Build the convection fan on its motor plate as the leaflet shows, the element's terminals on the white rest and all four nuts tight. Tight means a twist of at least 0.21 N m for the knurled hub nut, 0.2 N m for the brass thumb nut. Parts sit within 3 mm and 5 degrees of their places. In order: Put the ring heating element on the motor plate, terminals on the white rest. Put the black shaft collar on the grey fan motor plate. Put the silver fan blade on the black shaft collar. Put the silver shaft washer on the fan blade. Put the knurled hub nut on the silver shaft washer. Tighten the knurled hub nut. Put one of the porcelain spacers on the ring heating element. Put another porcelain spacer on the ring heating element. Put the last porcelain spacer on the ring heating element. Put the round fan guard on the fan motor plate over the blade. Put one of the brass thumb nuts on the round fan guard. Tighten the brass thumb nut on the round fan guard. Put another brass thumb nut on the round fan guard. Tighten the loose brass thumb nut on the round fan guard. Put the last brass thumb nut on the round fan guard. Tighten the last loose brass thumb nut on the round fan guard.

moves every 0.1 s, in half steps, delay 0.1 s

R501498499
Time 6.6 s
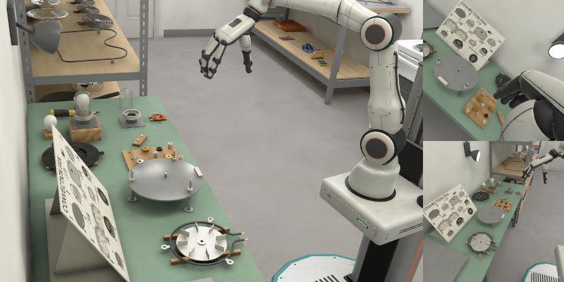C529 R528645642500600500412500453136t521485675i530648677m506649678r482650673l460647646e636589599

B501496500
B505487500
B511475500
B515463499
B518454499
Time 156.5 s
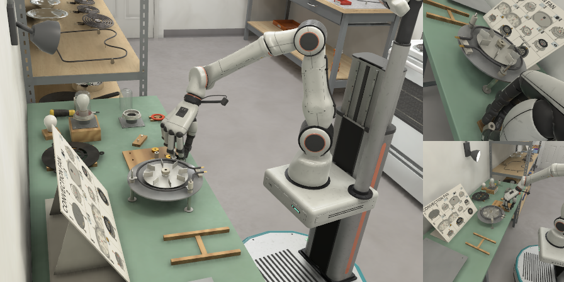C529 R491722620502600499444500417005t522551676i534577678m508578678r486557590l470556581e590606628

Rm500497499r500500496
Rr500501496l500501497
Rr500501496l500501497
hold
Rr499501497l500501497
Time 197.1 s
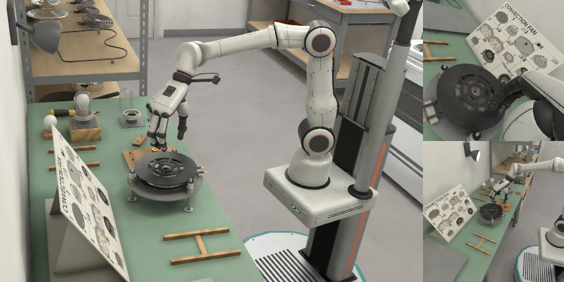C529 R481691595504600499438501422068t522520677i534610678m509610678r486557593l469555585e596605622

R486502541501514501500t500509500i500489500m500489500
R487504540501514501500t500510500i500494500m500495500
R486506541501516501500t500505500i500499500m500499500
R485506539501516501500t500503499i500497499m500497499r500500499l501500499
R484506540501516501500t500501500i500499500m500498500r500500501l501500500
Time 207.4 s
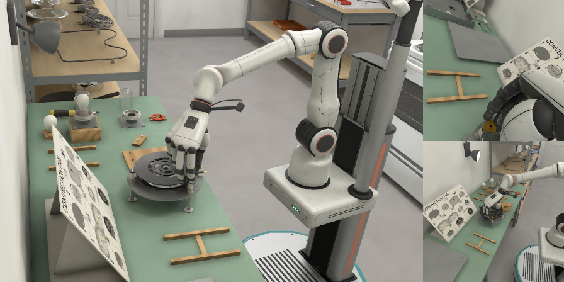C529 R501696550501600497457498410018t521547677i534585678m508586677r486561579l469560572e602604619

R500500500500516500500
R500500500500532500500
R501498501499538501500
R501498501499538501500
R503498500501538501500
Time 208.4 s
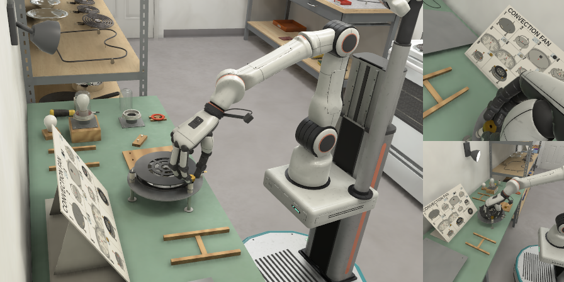C529 R501696550500600497417498444018t521547676i534585678m508586677r486561579l469560572e612604623

hold
hold
hold
Rt503511497m500495497
R500496503
hold
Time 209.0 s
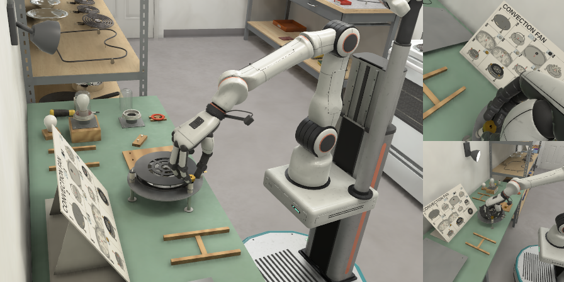C529 R501696550500600497415498447018t521547676i534585678m509586677r486561579l469560572e613604623

hold
Rt501508498i499496498m500496498
Rt500503500i500499500m500499500
Rt500499500i500501500m500501500
Rt500499500i500501500m500501500
Rt500498500i500502500m500502500
Rt500498500i500502500m500503500
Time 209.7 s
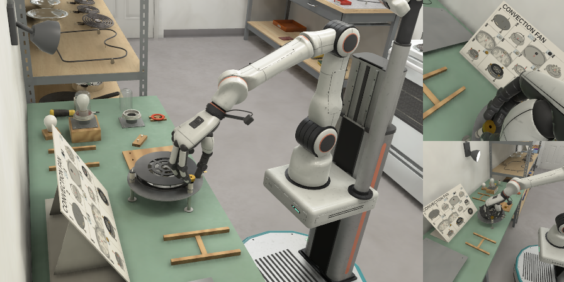C529 R501696550500600497415498447021t521545676i534587678m509588677r486561579l469560572e613604623

Rt500495500i500507500m500506500r500499502l500499502
Rt500494500l500500504
Rm500504501r500497508l500498505
Rr500498506l501497508
hold
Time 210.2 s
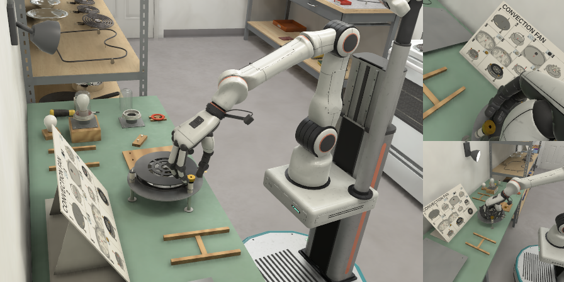C529 R501696550500600497415498447034t521539676i534594678m509594677r486558585l468558577e613604623

Rm500501500r500500503l501500503
R501500501500498500500r500500503l501500502
R500500503500484500500r500500503l501500502
R500500503500468500500r500500503l501499503
R499498501499460499500r500500503
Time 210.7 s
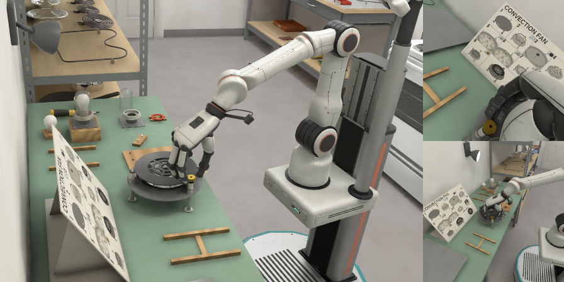C529 R501696550500600498420499440035t521538676i534595678m509595678r486558590l470556583e612604623

R499498501497458500500r500500503
R497498500492468506500r500499502
R497496497485488513500
R499494499478498518500
R497494500478500518500
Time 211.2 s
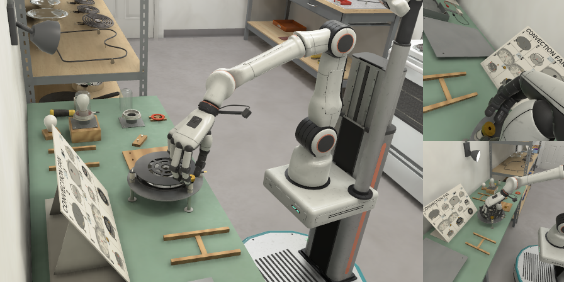C529 R501696549496600492438491422035t521538676i534595678m509595678r486557594l470556585e610604622

R497496494485502513500
R501498487
R504500482
R505500480t502506499
R502502480t503508499
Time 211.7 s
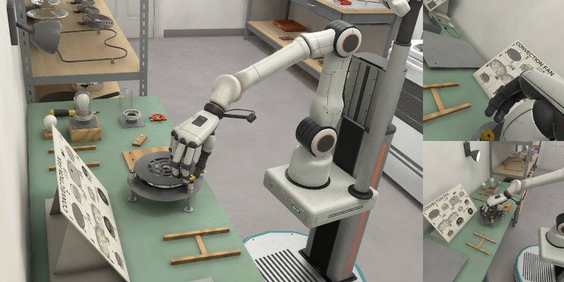C529 R500695546486597482439477424043t519531677i534595678m509595678r486557594l470556585e614604624

R498502479497498500500t503511499
R492500482t501512498
R490498485t499513498
R487498488t497511498
R484498491t495508499
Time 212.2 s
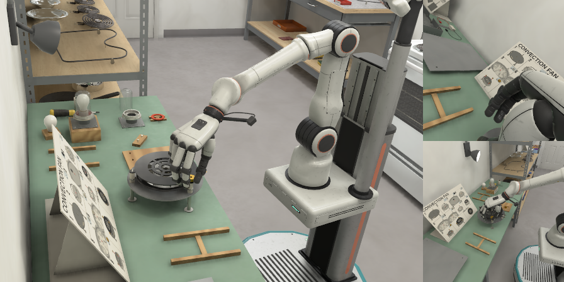C529 R500695542487597481439477424034t525540676i534595678m509595678r486557594l470556585e611604622

R483498495t495504499
R482498499501498501500t494500500
R483498503t495497500
R485498505t497495501
R488500510t498494501
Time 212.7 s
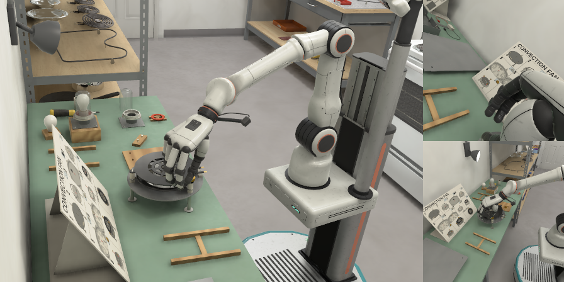C529 R495695540487597482440477423028t520545675i534595678m509595678r486557594l470556585e608604621

R488500513t498493501
R491500516t498491501
R495500517t499490501
R498500517500498500500t499490502
R502502518t500490502
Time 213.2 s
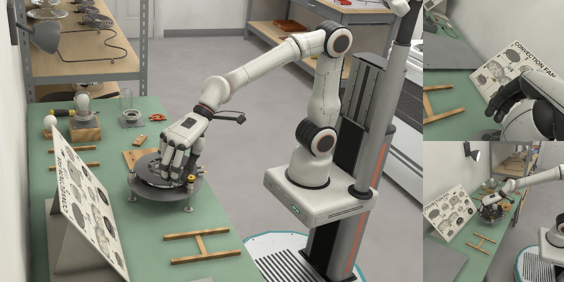C529 R492695543487597481440477423031t520543675i534595678m509595678r486557594l470556585e606604620

R506502520t500489502
R510502518t502490502
R515500514t503491501
R516500512t504494501
R519500509499500499500t504496501
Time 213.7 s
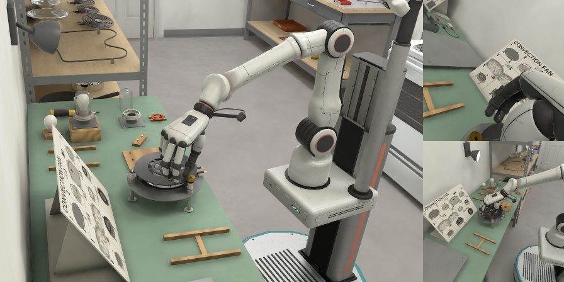C529 R493695547486597481441477423039t518534677i534595678m509595678r486557594l470556585e608604621

R520500505t505498501
R521502501t505500500
R520502497t506501500
R518502492t506502500
R518500490500498500500t506503500
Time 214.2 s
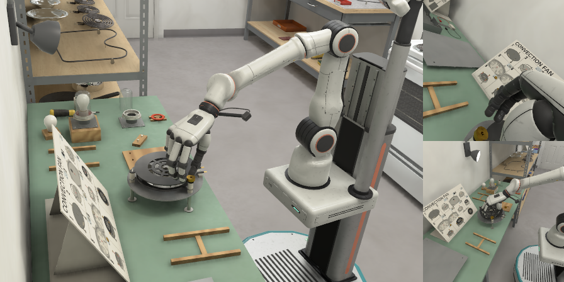C529 R497695549487597481441477423041t519532677i534595678m509595678r486557594l470556585e612604623

R515500487t506505500
R511500483t505507499
R507500481t504509499
R504498482499500499500t502510498
R500498483t500511498
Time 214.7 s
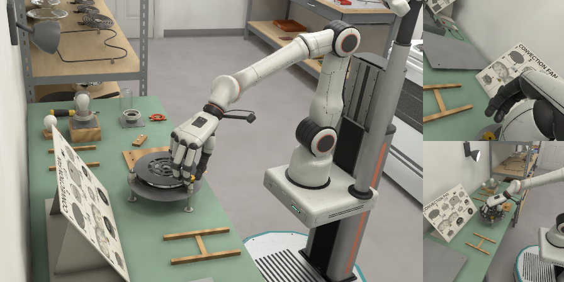C529 R500695546487597481442477422042t525531678i534595678m509595678r486557594l470556585e613604623

R494498483t498510498
R494498489t497509499
Rt496507499
Rt495505499
Rt494503499
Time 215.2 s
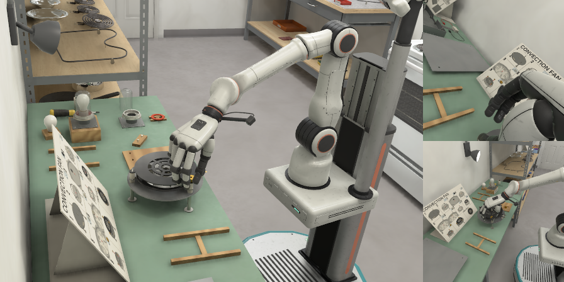C529 R500695542488597481441477422032t526541676i534595678m509595678r486557594l470556585e611604622

Rt494501499
R497496500t493500500
R491496497t493499500
R486496495t493499500
R483498495t492500499
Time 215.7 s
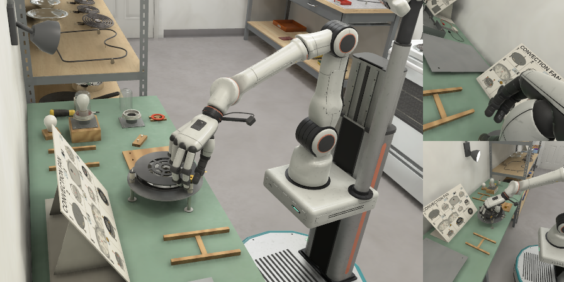C529 R500695541488597480441477422033t524540676i534595678m509595678r486557594l470556585e611603622

R480498498501498501500t491500499
R479498502
R479498505t490497500
R483500509t493494501
R486500512t495493501
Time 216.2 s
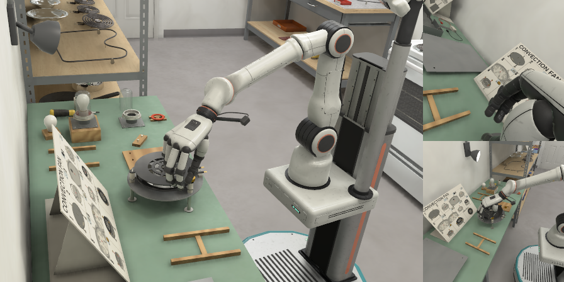C529 R495695540488597481442477422030t519544675i534595678m509595678r486557594l470556585e607604620

R488500516499498501500t497492502
R492500517t499492502
R496502518t501492502
R499502518t502493501
R505502518t503493501
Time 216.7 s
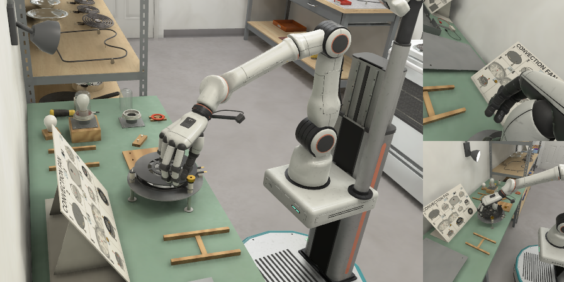C529 R492695544487597481443477422035t516539677i534595678m509595678r486557594l470556585e605604620

R509500517t504493501
R510500515t505494501
R512500514501498499500t505495501
R517500511t505496500
R520500508t506497500
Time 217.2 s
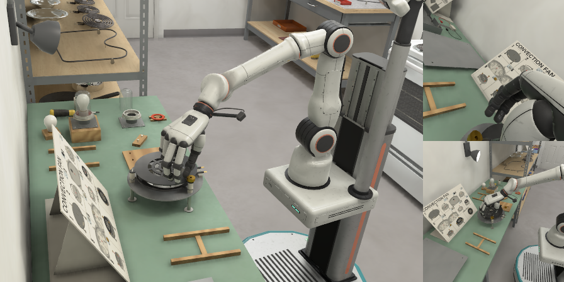C529 R494695548487597481443477421038t518535677i534595678m509595678r486557594l470556585e608604621

R521500504t506498500
R518500498t506500501
R520500494t506501500
R520500491499500499500t506503500
R517500488t506505500
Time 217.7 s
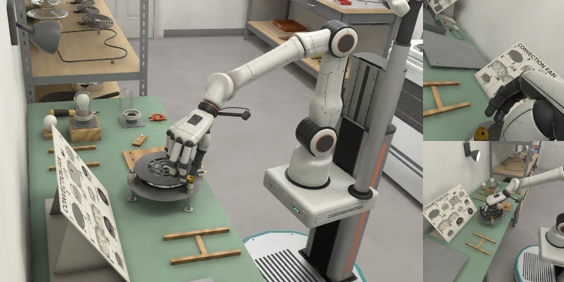C529 R498695548488597481443477421042t521532677i534595678m509595678r486557594l470556585e612604623

R512498484t505506500
R508498483t503508499
R504498482t501509499
R500498483t500509499
R497498483499498501500t498509498
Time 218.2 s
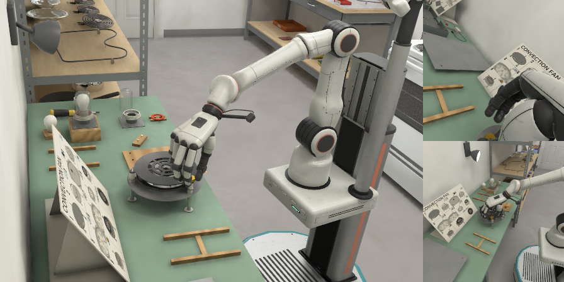C529 R501695545488597481443477421040t526533677i534595678m509595678r486557594l470556585e612604623

R493498485t497509498
R488496486t496507498
R486496489t495505499
R483498492t494503499
R482498496t493501500
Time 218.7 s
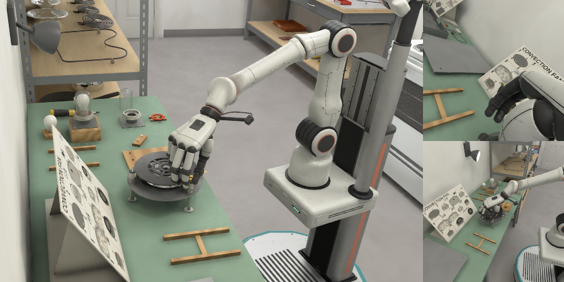C529 R499695541488597480444477420032t526542676i534595678m509595678r486557594l470556585e609603622

R483498500t493498500
R483498506500498500500t494497501
R483498509t495495501
R483498512t496493501
R489500514t497493501
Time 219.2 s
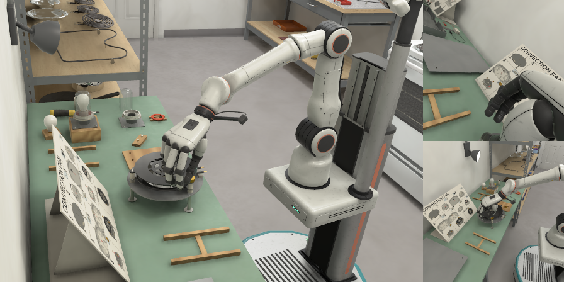C529 R494695541489597480444477420030t520544676i534595678m509595678r486557594l470556585e605604620

R492500517t499492501
R495500517t500492501
R500500517t501492501
R503500517t502492501
R508500518500498500500t503492502
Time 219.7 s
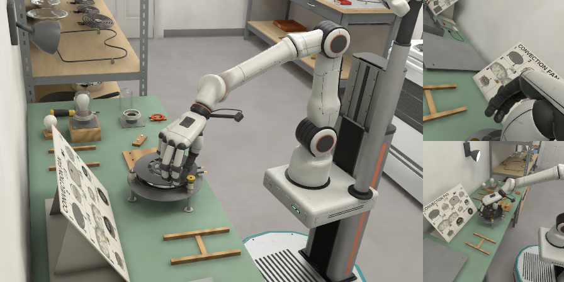C529 R492695544488597480445477420033t518540676i534595678m509595678r486557594l470556585e604604620

R512500517t503492502
R516500512t503494501
R516500509t504496501
R519500507t505497501
R518500504500500500500t506498501
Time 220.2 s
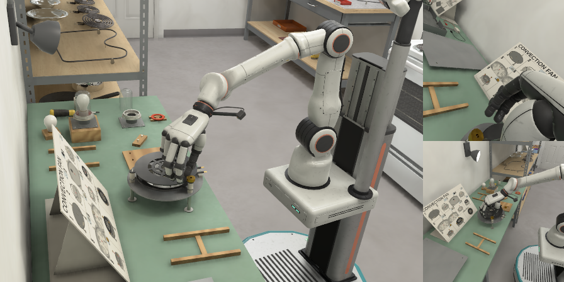C529 R495695548488597480446477419039t518535677i534595678m509595678r486557594l470556585e608604621

Rt507499500
hold
Rt507501500
Rt506502500
R506500497t506503500
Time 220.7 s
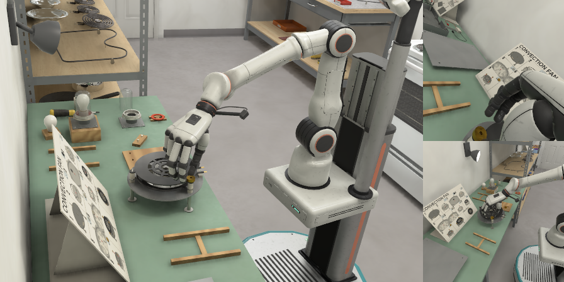C529 R496695549488597481446477419040t520534677i534595678m509595678r486557594l470556585e609603622

R511500494t506504500
R515500493
R518500490t506505500
R517500485t506507499
R512500481t505508499
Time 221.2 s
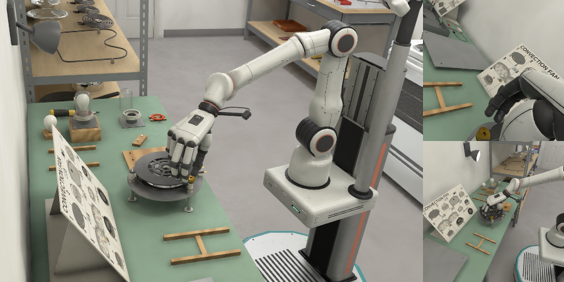C529 R499695548488597481446477419041t522532677i534595678m509595678r486557594l470556585e611604622

R507498481t503509499
R504496482t501510498
R501496482500498500500t499510498
R495496482t497509498
R491496483t496507499
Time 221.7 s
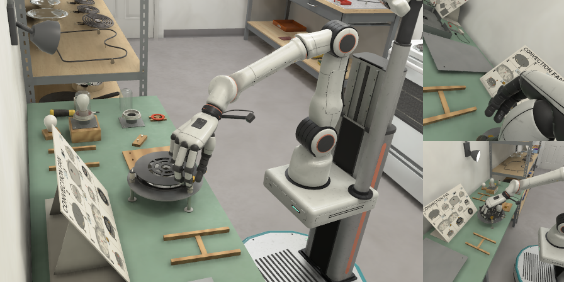C529 R501695544489597481446478419036t527537677i534595678m509595678r486557594l470556585e611604622

R488498486t495506499
R484498491t494503499
R483498495t494500500
R483496498499498501500t494498500
R482498502t494496500
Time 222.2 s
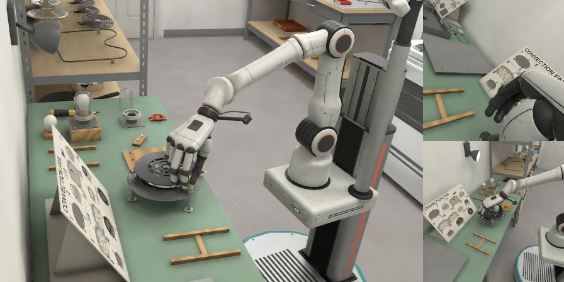C529 R498695540489597481446478419029t524544676i534595678m509595678r486557594l470556585e606604620

R482498505t495495501
R486498506t497494501
R488500510t498493501
R489500514t498493501
R492500517t498492501
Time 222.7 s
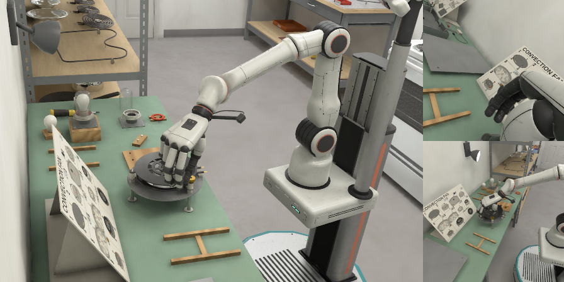C529 R494695541489597480447477418030t520543676i534595678m509595678r486557594l470556585e604604619

R495498520t498490502
R499498521t498489502
R505498521500498500500t498487502
R508498521t498485502
R512500517t501487502
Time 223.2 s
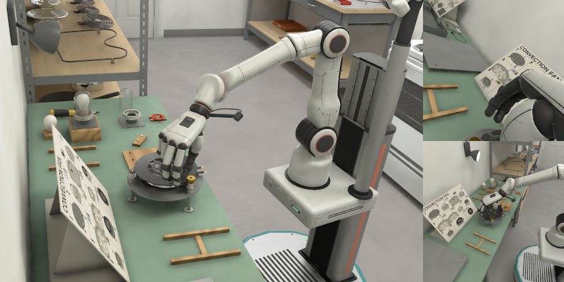C529 R493695546489597480448477418035t518539676i534595678m509595678r486557594l470556585e604604620

R515500514
R517500511t504496501
R517502508t504498501
R517502502t504500500
R518502498t505501500
